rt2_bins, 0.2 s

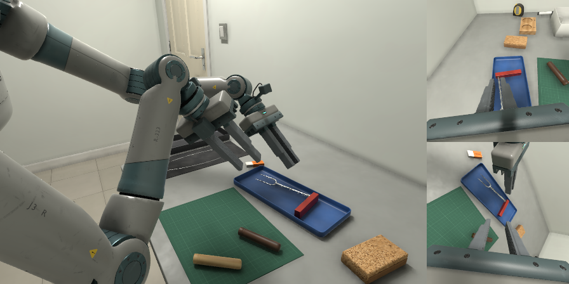R 568 -2 171, 61 -10 -79, 63 -55 55, 40. L 729 53 103, 31 -65 -70, -90 -43 -1, 16. Camera 320 -512 476, 29 86 -41, 94 -34 -6

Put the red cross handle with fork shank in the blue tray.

1 128 128 128 128 128 128 176 128 128 128 128 128 128 224
